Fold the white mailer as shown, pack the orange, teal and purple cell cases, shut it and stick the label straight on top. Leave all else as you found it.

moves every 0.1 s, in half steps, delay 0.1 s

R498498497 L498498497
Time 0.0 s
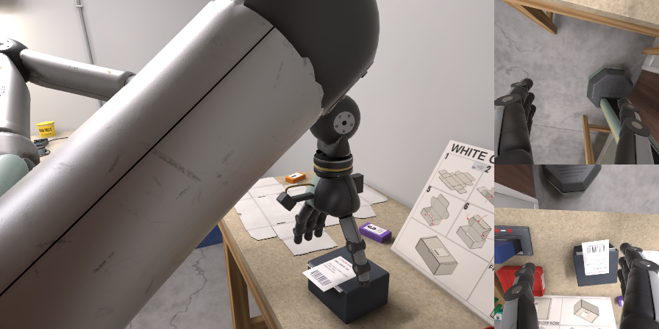C519 R533587372500600500459501591126t500425645i523574647m500574647r477574647e508500300 L441596447499600500542500409126t500576645i523426647m500426647r477426647e371499437

R498494497 L498494497
R499482498e500486504 L499482498e504484502
R499466498e500468504 L499464498e505466501
R498452497e498458504 L500452496e504454500
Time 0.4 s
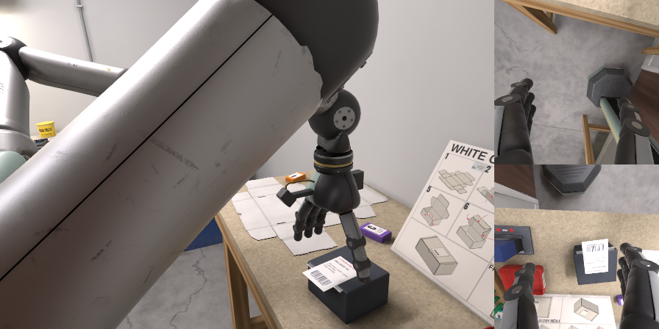C519 R533583372500600500459501591126t500425645i523574647m500574647r477574647e508496300 L441592447499600499542500409126t500576645i523426647m500426647r477426647e371495437

R497448495e496458505 L498446497e503454498
R498450497e498458504 L499448498e502456499
R499452498e499458505 L499452498e503456501
R501458497e499460505 L498458497e505458501
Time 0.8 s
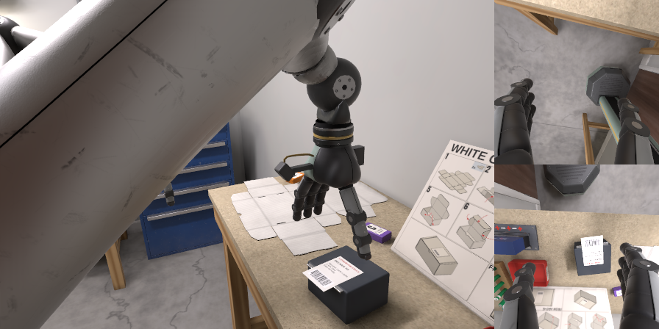C519 R533573372500600500459500591126t500425645i523574647m500574647r477574647e508487300 L441581447499600499542500409126t500576645i523426647m500426647r477426647e371485437

R501460497e500462504 L499460498e506460503
R498458497e500462504 L501458497e505460504
R498462497e502462503 L500460496e505460504
R498472497e505468504 L498470497e506466506
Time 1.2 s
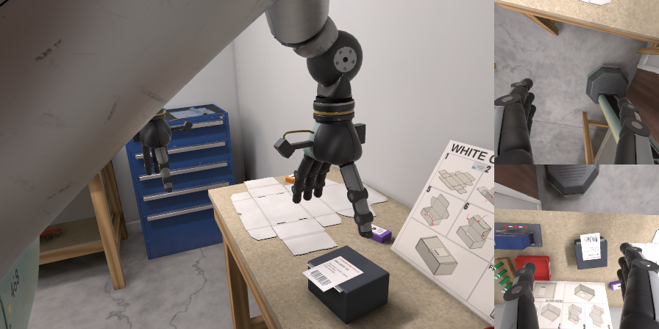C519 R533564372500600499459501591126t500425645i523574647m500574647r477574647e508478300 L442573447499600499542500409126t500576645i523426647m500426647r477426647e371476437

R498486497
hold
hold
hold
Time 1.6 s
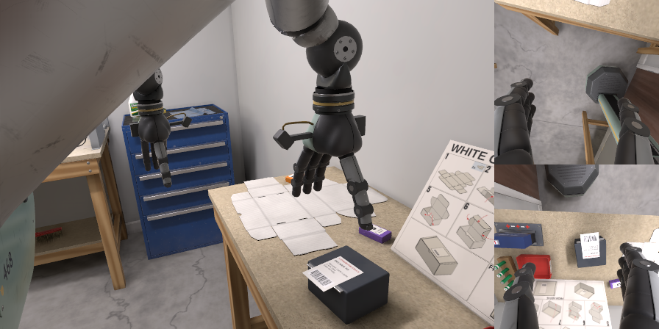C519 R533563372500600499459501591126t500425645i523574647m500574647r477574647e508476300 L441572447499600499542500409126t500576645i523426647m500426647r477426647e371474437

hold
hold
B500503500
B500509499
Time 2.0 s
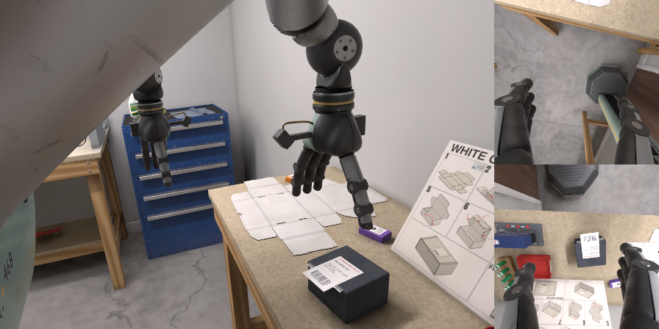C519 R533562372500600500459500591126t500425645i523574647m500574647r477574647e508476301 L441571447499600500542500409126t500576645i523426647m500426647r477426647e371474438

B500515498
B500521497
B500528497
B501533496
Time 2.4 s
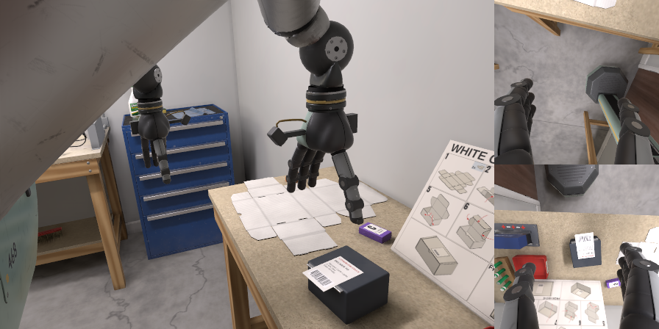C519 R530563379500600500459500591126t500425645i523574647m500574647r477574647e504476308 L439571455499600500541500409126t500576645i523426647m500426647r477426647e368474446

B501538496
B501542495
B500547495
B501551494
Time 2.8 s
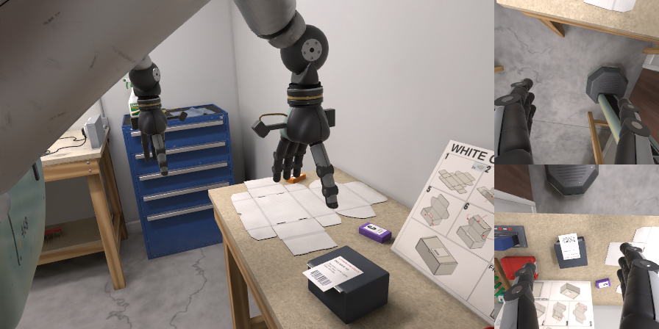C519 R523563394500600500461500592126t500425645i523574647m500574647r477574647e497476324 L434571471499600500540500408126t500576645i523426647m500426647r477426647e363474463

B501554494
B501558493
B501560493
B501563493
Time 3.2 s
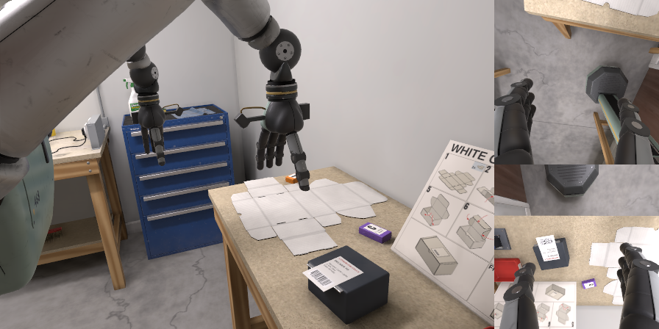C519 R515562414500600500463500593126t500425645i523574647m500574647r477574647e488476344 L427571493499600500538500407126t500576645i523426647m500426647r477426647e356474487

B501563493
B501565492
R500498496 B501565492
B501563493
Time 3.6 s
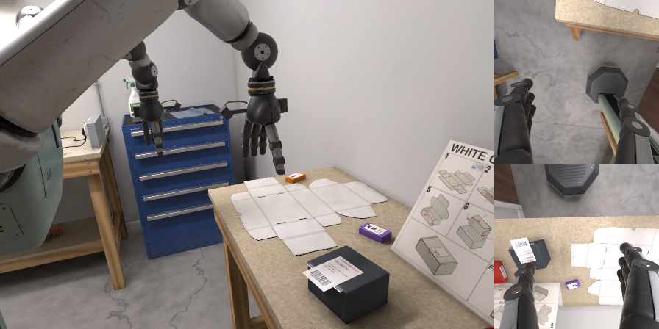C519 R506563438500600499465501594126t500425645i523574647m500574647r477574647e477476368 L420571519499600499536500407126t500576645i523426647m500426647r477426647e349474514

B501563493
B501560493
B501559493
B501555493
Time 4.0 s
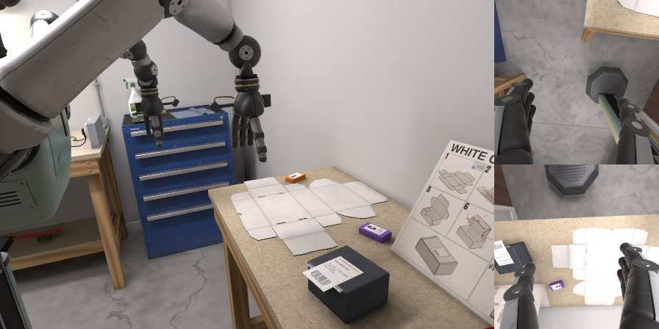C519 R499563460500600499467501594126t500425645i523574647m500574647r477574647e468476390 L414571543499600499534500406126t500576645i523426647m500426647r477426647e343474539

B501552494
B500548495
B500543495
B501538495
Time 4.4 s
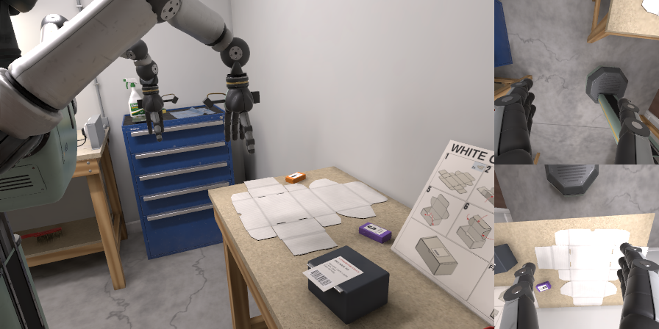C519 R493563478500600499468501595126t500425645i523574647m500574647r477574647e461476409 L409571562499600499532500405126t500576645i523426647m500426647r477426647e339474559

B501532496
B500527497
B500521498
B500515498
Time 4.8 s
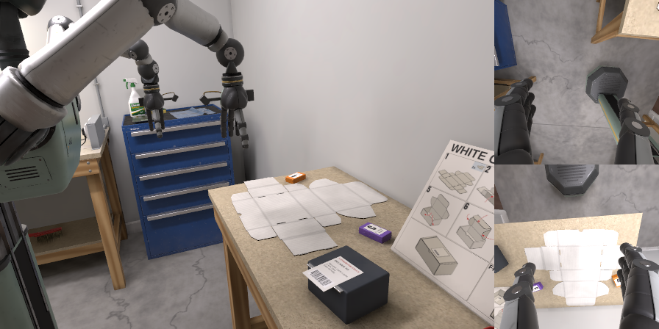C519 R490563488500600499469501595126t500425645i523574647m500574647r477574647e457476419 L407571573499600499531500405126t500576645i523426647m500426647r477426647e336474571

B500509499
hold
hold
hold
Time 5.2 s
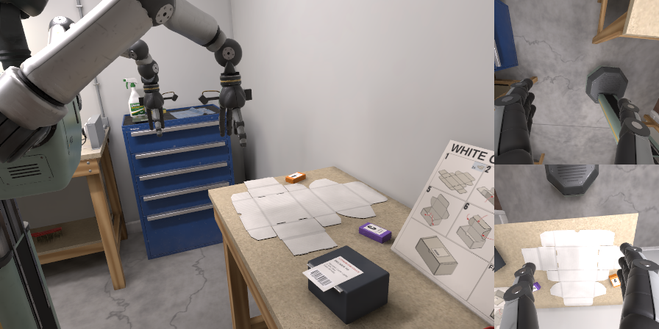C519 R489562490500600499470501595126t500425645i523574647m500574647r477574647e456476421 L407571575499600500531500405126t500576645i523426647m500426647r477426647e336474573

L499498498
L499500503499496498500
L504500507497492495500
L511498510495488491500
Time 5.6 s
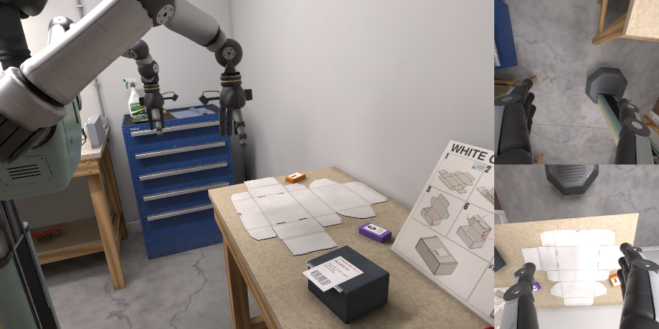C519 R489562490500600499470501595126t500425645i523574647m500574647r477574647e456476422 L407571576501600498534498406126t500576645i523426647m500426647r477426647e335475574

L514498512493484488500
L518498515492480486500e482536520
L521500520489476485500e481544523
L526504524485474483500e481550523
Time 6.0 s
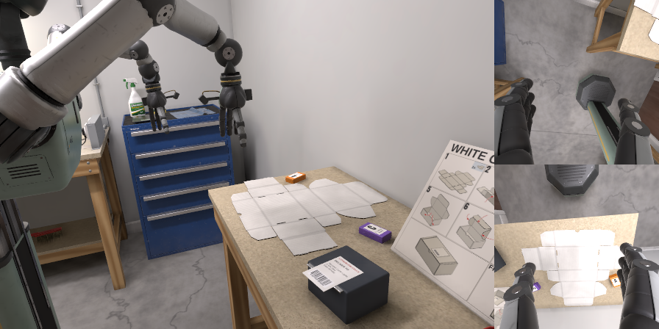C519 R489562489500600499470501595126t500425645i523574647m500574647r477574647e456476421 L412572579511599493547488412126t500576645i523426647m500426647r477426647e330483578

L531506528484470481500e482558525
L536508530482468481500e484568528
L540512528477466481500e489576529
L546516526475464482500e497582530
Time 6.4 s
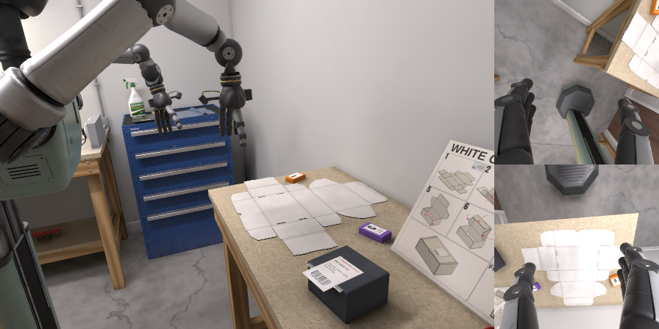C519 R489562490500600499470501595126t500425645i523574647m500574647r477574647e456476421 L420574586528594483563468429126t500576645i523426647m500426647r477426647e327497583

L552520525474464483500e506586529
L559526521471466482500e518592527
L569530515468466484500e529592525
L578532507467468487500e542590524
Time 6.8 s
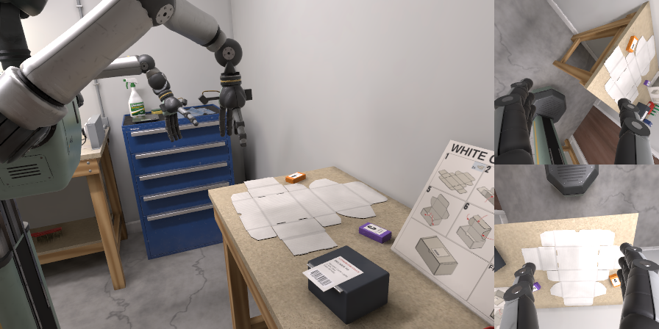C519 R489563490500600499470501595126t500425645i523574647m500574647r477574647e456476421 L434579591545585472573447457126t500576645i523426647m500426647r477426647e329515589

L587534498466470490500e556592520
L595530488465474492500e567582516
L602528477467476496500e579574509
L614520465468480498500e595566504
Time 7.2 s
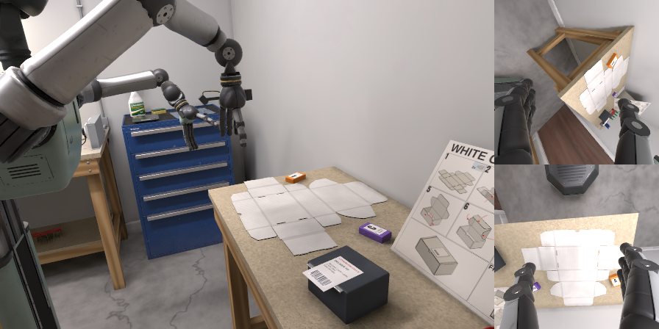C519 R489562490500600499470501595126t500425645i523574647m500574647r477574647e456476421 L455586590556573462576436487126t500576645i523426647m500426647r477426647e343533592

L619522453470482501500e607554500
L622510447474486504500e613538491
L623502437477488504500e619526486
L618494433482490506500e615510479
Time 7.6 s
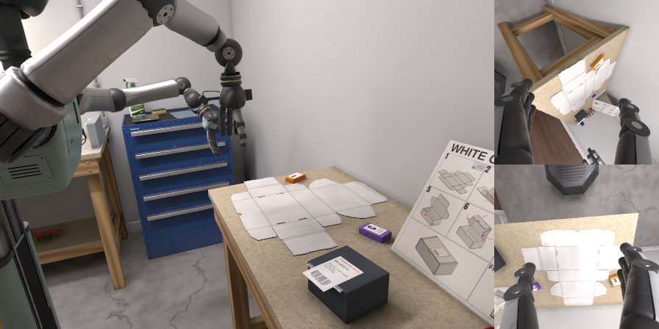C519 R489563490500600499470501595126t500425645i523574647m500574647r477574647e456476421 L482590579559566453578438509126t500576645i523426647m500426647r477426647e367542591

L613490427487492510500e617496471
L603492426491492512500e615484467
L590500428496494516500e613474459
L573506439502494520500e603468454
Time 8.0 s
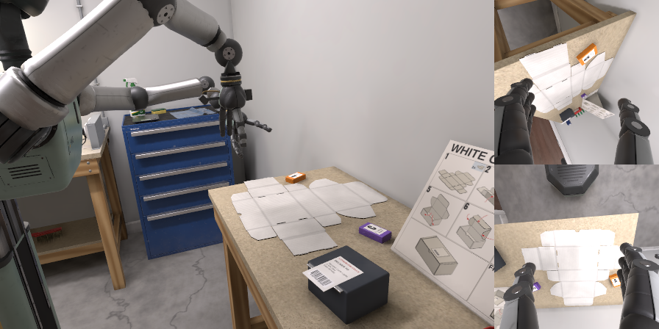C519 R489563489500600499470501595126t500425645i523574647m500574647r477574647e456476421 L505589564555568451583447518126t500576645i523426647m500426647r477426647e392539584

L560508448506492522500e593458450
L552504458509492520500e588454448
L544494472515492517500e578454447
L540486481518490515500e569452443
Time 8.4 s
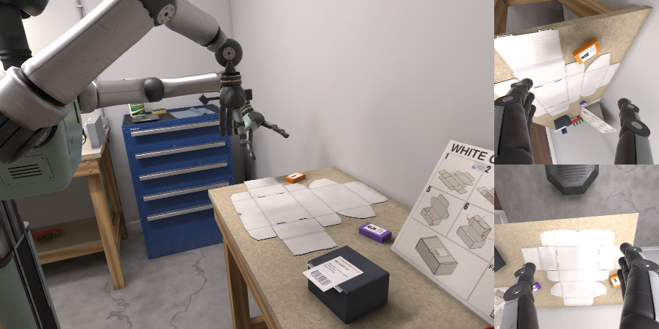C519 R489563490500600499470501595126t500425645i523574647m500574647r477574647e456475421 L517591556546578458589458520126t500576645i523426647m500426647r477426647e409530574

L537478492519490512500e564450444
L532472500518490508500e552454446
Re500506507 L525468504517490506500e542458452
L523464507516490504500e535458454
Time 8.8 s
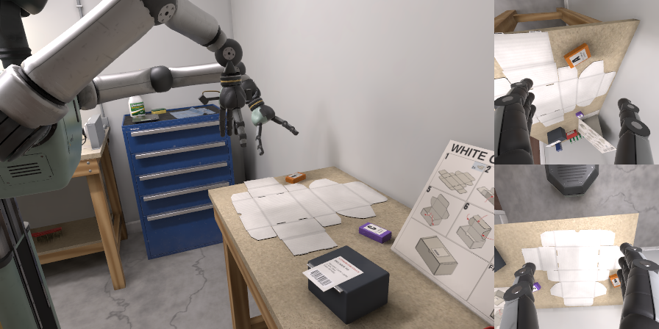C519 R489562490500600499470501595126t500425645i523574647m500574647r477574647e457475421 L525586556543586472590462521126t500576645i523426647m500426647r477426647e420519564

L518466508515490503500
L516466507513492502500
L509476504510494501500
L505482501507496500500
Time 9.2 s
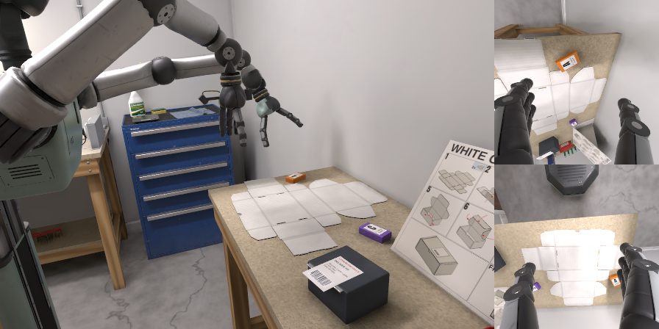C519 R489562489500600499470501595126t500425645i523574647m500574647r477574647e456475421 L529579558543589482589462523126t500576645i523426647m500426647r477426647e424513557

L500490500504498500500
hold
hold
hold
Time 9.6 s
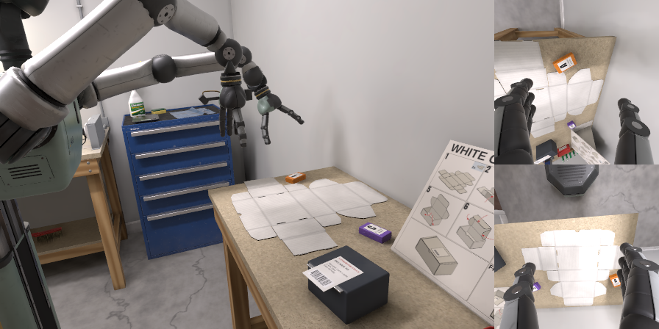C519 R489562490500600499470501595126t500425645i523574647m500574647r477574647e456475421 L529578559543589484589461523126t500576645i523426647m500426647r477426647e424513557

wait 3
L494498494
L491496493
hold
hold
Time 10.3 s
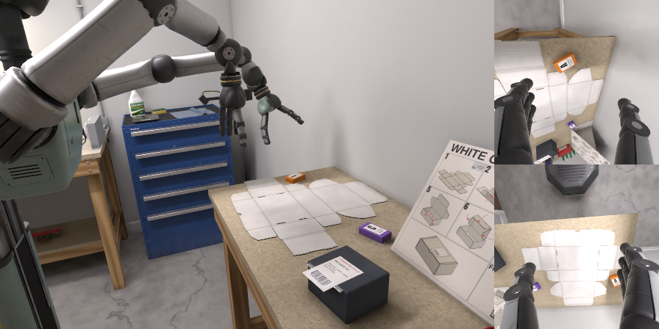C519 R489562490500600499470501595126t500425645i523574647m500574647r477574647e456475421 L529578559543589484589461523126t500576645i523426647m500426647r477426647e424513558

hold
R522504487500488496500t500503500i500497500m500497500r500497500 Lt500497500i500503500m500503500r500503500
R547510477501476490500t500506500i500494500m500494500r500494500 L498500497t500493500i500507500m500507500r500507500
R555512472501470490500t500509500i500491500m500491500r500491500 Lt500490500i500509500m500509500r500509500
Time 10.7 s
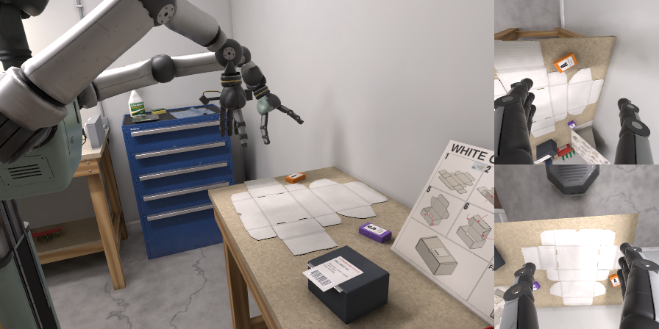C519 R492563488502600499464502593126t500426645i523572647m500572647r477572647e457476420 L529578559543589484589461523126t500574645i523428647m500428647r477428647e424513557

R555512472501470490500t500510500i500490500m500490500r500490500 L497502495t500489500i500510500m500510500r500510500
R554512473501470490500t500510500i500490500m500490500r500490500 Lt500490500i500510500m500510500r500510500
R552512474501470490500t500508500i500489500m500489500r500489500 Lt500492500i500511500m500511500r500511500
R552512474503470489500t500506499i500489499m500489499r500489499e517516485 L496498498t500494500i500511500m500511500r500511500
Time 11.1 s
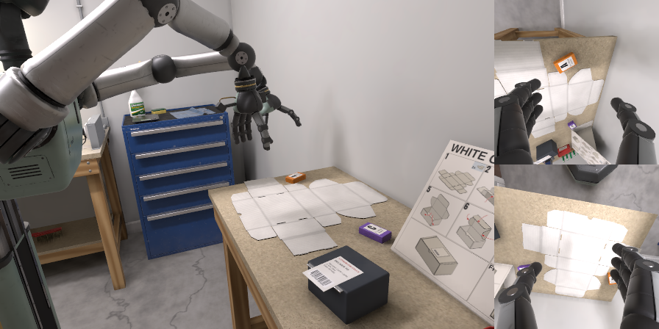C519 R505566483509600501444504583104t500438646i523559647m500559647r477559647e458476417 L529579559543589484589461523103t500562646i523441647m500441647r477441647e424513558

R552512474502472487500t500506499i500489499m500489499r500489499e520520483 L496500498t500495500i500511500m500511500r500511500
R552512474500472488500t500506500i500490500m500490500r500490500e524526481 Lt500494500i500511500m500511500r500511500
R552510474501470490500t500508499i500489500m500489500r500489500e524528481 L495500496t500493499i500511500m500511500r500511500
R550512475501470490500t500509499i500489500m500489500r500489500e522530478 L495502496t500492499i500511500m500511500r500511500
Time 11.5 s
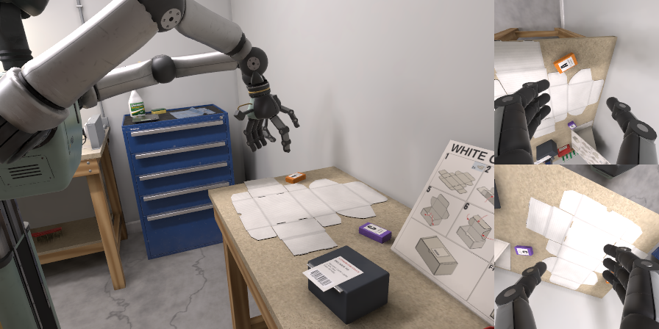C519 R517569478516599505427509568085t500444645i523547646m500547646r477547646e463481412 L529579559543589484589461523084t500556646i523454647m500454647r477454647e424513558

R549512473502472487500t500510500i500488500m500488500r500488500e522528478 L496502498t500491500i500505500m500505500r500505500
R548512474502472487500t500510500i500488500m500488500r500488500e523530475 L496502498t500490500i500505500m500505500r500505500
R548510474501470490500t500510500i500488500m500488500r500488500e520528479 L495504496t500490500i500504500m500504500r500504500
R549512473501470490500t500510500i500495500m500495500r500495500e517526481 L495504496t500490500
